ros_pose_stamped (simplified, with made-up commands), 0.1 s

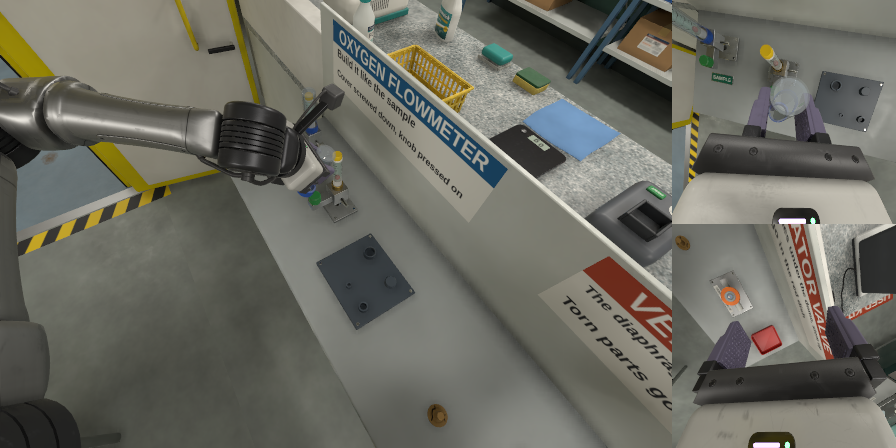R 290 -402 368, 46 6 -88, 71 -63 33, 94. L 506 240 241, 61 -8 -79, -43 -87 -25, 33. Base. Head 30 59. Camera 219 34 632, 44 26 -86, 50 -87 0
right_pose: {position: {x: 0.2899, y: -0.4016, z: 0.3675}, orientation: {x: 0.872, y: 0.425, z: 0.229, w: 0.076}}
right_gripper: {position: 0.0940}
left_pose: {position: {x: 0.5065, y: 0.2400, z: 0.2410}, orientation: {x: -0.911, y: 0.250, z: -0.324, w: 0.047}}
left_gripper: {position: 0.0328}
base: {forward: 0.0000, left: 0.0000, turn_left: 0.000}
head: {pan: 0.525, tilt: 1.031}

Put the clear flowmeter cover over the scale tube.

right_pose: {position: {x: 0.2898, y: -0.4016, z: 0.3674}, orientation: {x: 0.872, y: 0.425, z: 0.229, w: 0.076}}
left_pose: {position: {x: 0.5397, y: 0.2560, z: 0.2686}, orientation: {x: -0.892, y: 0.183, z: -0.411, w: -0.033}}
left_gripper: {position: 0.0250}
base: {forward: -0.0001, left: 0.0000, turn_left: 0.000}
